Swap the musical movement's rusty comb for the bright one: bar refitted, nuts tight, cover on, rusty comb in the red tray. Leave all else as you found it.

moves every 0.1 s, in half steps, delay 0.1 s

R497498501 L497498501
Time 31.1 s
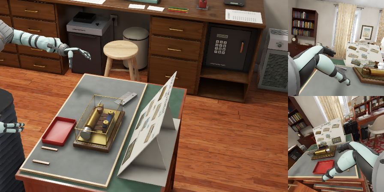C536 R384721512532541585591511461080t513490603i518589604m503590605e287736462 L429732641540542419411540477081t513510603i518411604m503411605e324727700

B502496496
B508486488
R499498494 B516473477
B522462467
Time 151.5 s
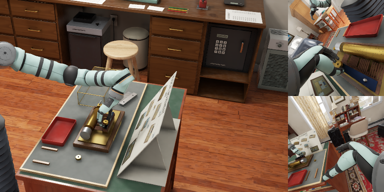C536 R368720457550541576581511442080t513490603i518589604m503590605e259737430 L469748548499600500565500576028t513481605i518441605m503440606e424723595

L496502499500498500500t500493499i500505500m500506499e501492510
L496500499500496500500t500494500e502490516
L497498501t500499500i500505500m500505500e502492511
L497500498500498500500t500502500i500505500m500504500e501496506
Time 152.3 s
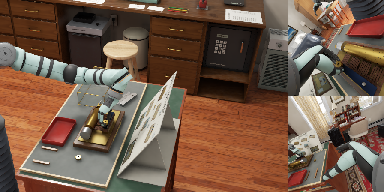C536 R368720456550541576581511442080t513490603i518589604m503590605e259737430 L468748548499600501550500587019t512479604i518448606m503446605e422724600

L497500501498394499500t503484496i499509497m500504499
L497500498498394499500i500510496m501505498e454540544
L498500496501394498500
L498500496501394498500t502486496e471522522
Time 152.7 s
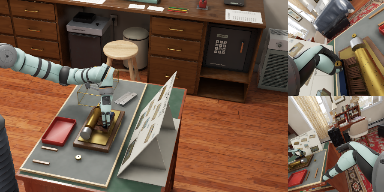C536 R368720457550541576581511442080t513490603i518589604m503590605e259737430 L468748548499600500472499596016t512475604i518447605m503447605e413734610

L497500498500394500500
L497500498500394500500e494514491
L497500498503394499500
L497500498502394501500e509516451
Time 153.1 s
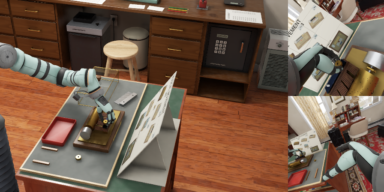C536 R368720457550541576581511442080t513490603i518589604m503590605e259737430 L469748548499600500416499554015t512475604i519447605m504447605e410737611

L495500497500398500500
L495498497503418499500
L494498498504444501500e486534428
L495496497503454499500e474540417
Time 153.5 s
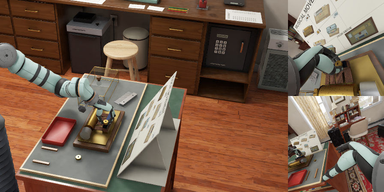C536 R368720457550541576581511442080t513490603i518589604m503590605e259737430 L469748548500600499403500474016t513475604i519448605m504447605e412741594

L497498498503454499500e460538394
L498500499503444499500e459520381
L497500501503420502500t503484495i499507498
L496500499503402502500
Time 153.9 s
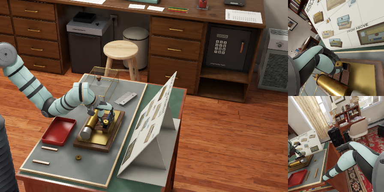C536 R368720457550541576581511442080t513490603i518589604m503590605e259737430 L469748548500600498421499439016t512477605i519449604m504448604e402750566

L496500499504396501500e497438387
L494500498506412502500
L493500496506454502500
L495500497
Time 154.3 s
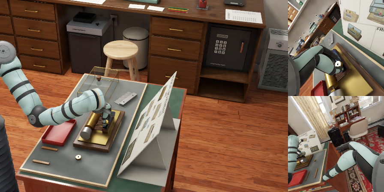C536 R368720456550541576581511442080t513490603i518589604m503590605e259737430 L469748548500600499482499402016t513477605i518449605m504448604e399738539

hold
hold
L497500498500504500500t501491497i499505498m500502499e511502512
L497500498500512500500t500499500i500501500m500501500e506508516
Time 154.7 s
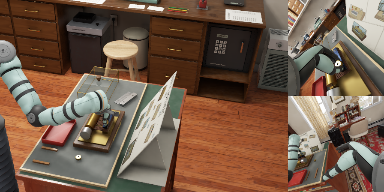C536 R368720457550541576581511442080t513490603i518589604m503590605e259737430 L469748548499600500488500401015t513476604i519448605m504448604e399736537

L496496499500548500500t500501500i500499500m500499500
L497494498500586500500t500502500i500499500m500499500
L497498498500604500500t499502500i500499500m500498500
L497500498500608500500t499502500i500498500m500497500e512558622
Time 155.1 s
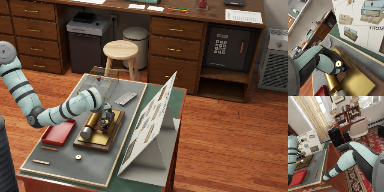C536 R368720457550541576581511442080t513490603i518589604m503590605e259737430 L469748548500600500454500411019t514478605i519446605m504446605e397743544

L497500498500610500500t499504500i500497500m500496500
L495500497499610502500t500503500m500497500e521528627
L496500499499608502500t500502500i500497500m500498500
L496500499499608502500e527496636
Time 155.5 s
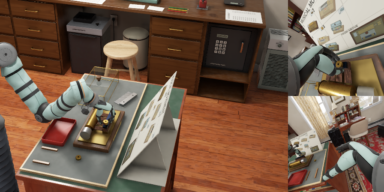C536 R368720457550541576581511442080t513490603i518589604m503590605e259737430 L469748548500600501403500474025t513481605i519443605m504443605e398753567

L496498499496608502500i499498500m500499500
L494498501496608502500t500499500
L496498499498608503500e523474566
L497496501498606503500
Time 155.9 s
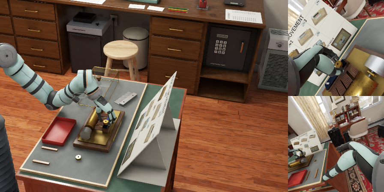C536 R368720457550541576581511442080t513490603i518589604m503590605e259737430 L468748548500600502415499553028t513481605i518441605m504441605e403751589

L498496499497608501500e535462526
L498498499497608501500
L497500501498606503500e548444503
L497498501498608503500m500499500
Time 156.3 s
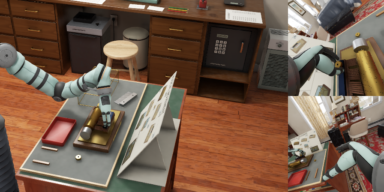C536 R368720457550541576581511442080t513490603i518589604m503590605e259737430 L468748548500600502481498598027t513481605i518441605m504441605e411743594

L498498499497608501500e557414509
L500500500498598499500e554404512
L499500504500558500500
L498498503500518500500
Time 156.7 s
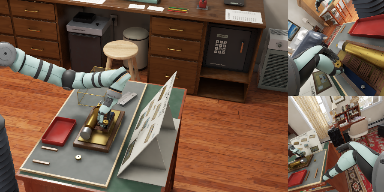C536 R368720457550541576581511442080t513490603i518589604m503590605e259737430 L469749548500600501558500581028t513481605i518440605m504440605e423726594

hold
hold
hold
hold
L497498498500498500500t500495500i500505500m500504500
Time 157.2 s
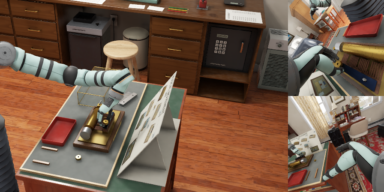C536 R368720457550541576581511442080t513490603i518589604m503590605e259737430 L469748548500600500565500576028t513481605i518440605m504440605e424723594

Le502492511
L496500499500498500500t500495500i500505500m500504500
L496500499500498500500t499500500i500505500m500504500
L496500499500498500500i500505500m500504501
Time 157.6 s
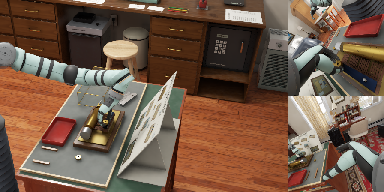C536 R368720457550541576581511442080t513490603i518589604m503590605e259737430 L469748548500600500563500577020t513477605i518445605m504444605e424723596

L496500499500490500500t500501500i500500499m500504501
L496500499500452500500i500499500m500505500
L496502499501414498500m500506500
L496500499501398498500t501495499i500502500m500502499
